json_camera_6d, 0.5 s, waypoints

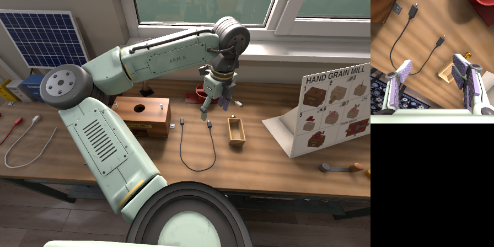R 102 -45 543, 0 62 79, 80 -47 37, 83. Base. Camera 1341, 0 -61 -79
{"arm": {"position": [0.102, -0.045, 0.543], "rotation": [-0.601, -0.629, 0.492, 0.799, -0.472, 0.373], "gripper": 0.083}, "base": [0.000, 0.000, 0.000]}

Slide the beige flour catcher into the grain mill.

{"arm": {"position": [0.199, -0.059, 0.577], "rotation": [-0.015, -0.791, 0.612, 1.000, -0.012, 0.008], "gripper": 0.083}, "base": [0.000, 0.000, 0.000]}
